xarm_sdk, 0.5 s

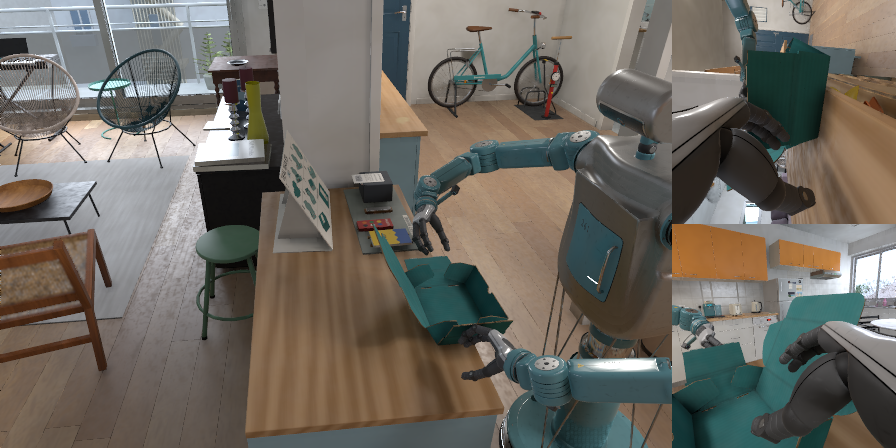R 516 -90 1003, -27 76 -60, 76 54 35, 69, tips 15 4 124, 21 89 125, 4 89 125. L 534 245 930, 62 -40 -68, 25 92 -30, 62, tips 15 -8 124, 21 -85 125, 4 -85 125. Base. Camera 876 1012 1737, -7 -86 -50, -100 9 -2
right.set_servo_cartesian([515.8, -90.3, 1002.7, 149.8, -46.2, 148.2])
right.set_gripper_position(612)
right.move_thumb(14.9, 4.4, 124.0)
right.move_index(21.5, 88.6, 125.0)
right.move_middle(4.3, 88.5, 125.2)
left.set_servo_cartesian([533.8, 244.6, 930.2, -155.9, 42.1, -178.8])
left.set_gripper_position(552)
left.move_thumb(15.2, -8.0, 124.3)
left.move_index(21.4, -85.4, 125.0)
left.move_middle(4.5, -85.3, 125.0)
base.move(0.0, 0.0, 0.0)

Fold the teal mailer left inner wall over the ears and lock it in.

right.set_servo_cartesian([520.2, -92.4, 991.0, 143.9, -72.6, 134.3])
right.set_gripper_position(610)
right.move_thumb(15.0, 4.3, 124.0)
right.move_index(21.1, 88.3, 125.2)
right.move_middle(4.3, 88.3, 125.2)
left.set_servo_cartesian([534.1, 244.7, 930.1, -155.9, 42.1, -178.8])
left.set_gripper_position(556)
left.move_thumb(15.7, -8.3, 124.3)
left.move_index(21.5, -85.9, 125.0)
left.move_middle(4.5, -85.5, 125.0)
base.move(-0.1, 0.1, 0.0)
